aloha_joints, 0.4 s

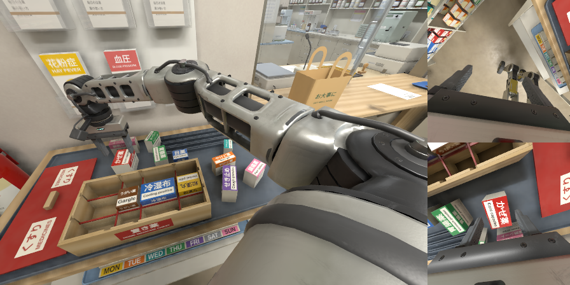R joints 93 9 -105 44 -78 82 69, 596 -111 102, 0 0 -100, 58 81 0, 69. L joints -2 87 19 131 99 -104 52, 289 349 196, 0 0 -100, 17 -99 0, 110. Torso joints 384. Base. Head -46 41. Camera 99 -61 466, 53 -55 -65, -72 -69 0
[-0.030, 1.526, 0.324, 2.288, 1.732, -1.824, 0.902, 1.00, 1.617, 0.165, -1.826, 0.770, -1.361, 1.435, 1.205, 0.63, 0.384, 0.000, 0.000, 0.000, -0.804, 0.710]

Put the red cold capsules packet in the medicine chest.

[-0.030, 1.527, 0.324, 2.287, 1.733, -1.823, 0.902, 1.00, 1.609, 0.165, -1.828, 0.767, -1.365, 1.426, 1.199, 0.63, 0.384, 0.000, 0.000, 0.000, -0.803, 0.710]
